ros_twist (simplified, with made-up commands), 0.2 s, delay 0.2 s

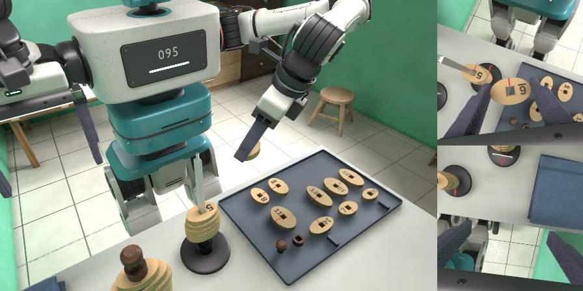R 300 -290 357, 0 0 -100, 0 -100 0, 128. L 362 69 294, -36 -19 -91, -48 88 1, 66. Base. Camera 750 -251 672, -68 42 -60, 54 84 -2

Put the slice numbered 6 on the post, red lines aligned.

right_twist: {linear: {x: 0.000, y: 0.000, z: 0.000}, angular: {x: 0.00, y: 0.00, z: 0.00}}
right_gripper: {position: 0.128}
left_twist: {linear: {x: -0.022, y: -0.165, z: 0.115}, angular: {x: 0.03, y: 0.01, z: -0.63}}
left_gripper: {position: 0.056}
cmd_vel: {linear: {x: 0.000, y: 0.000}, angular: {z: 0.00}}
